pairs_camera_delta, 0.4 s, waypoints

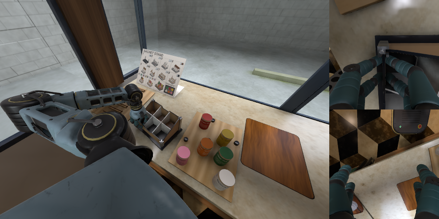R 427 294 34, 0 71 71, -57 -58 58, 112, tips 19 -66 131, 19 66 131, -19 66 131, -19 -66 131. L -142 84 648, -1 72 70, 70 -49 51, 0, tips 19 7 131, 19 -8 131, -19 -8 131, -19 8 131. Base. Head 55 45. Camera 566, 0 -71 -71

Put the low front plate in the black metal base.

R: position x=+0 y=+0 z=+0 | L: position x=+4 y=-30 z=-29 rotation rx=-0.1 ry=-0.2 rz=-0.2 grip=+35 thumb thumb_x=+0 thumb_y=+19 thumb_z=+0 index index_x=+0 index_y=-18 index_z=+0 middle middle_x=+0 middle_y=-19 middle_z=+0 ring ring_x=+0 ring_y=+18 ring_z=+0 | base forward=+0 left=+0 turn_left=+0.0
